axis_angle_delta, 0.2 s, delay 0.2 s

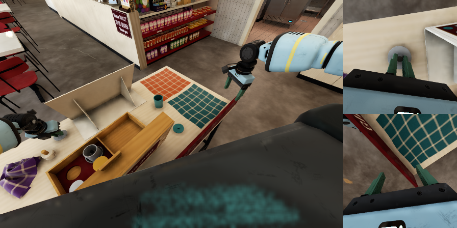R 483 -468 184, 0 1 -100, 100 0 0, 85. L 608 461 25, 31 4 -95, 9 -100 -1, 14. Base. Head -17 52. Camera 106 -23 621, 59 -18 -78, -30 -96 0

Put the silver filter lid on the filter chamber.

right position: 0.0 0.0 0.0
left position: -0.3 0.0 1.0; rotation: 0.18 0.95 -0.27 0.1; gripper: 0.0
base: 0.0 0.0 0.0
head: -0.1 0.0
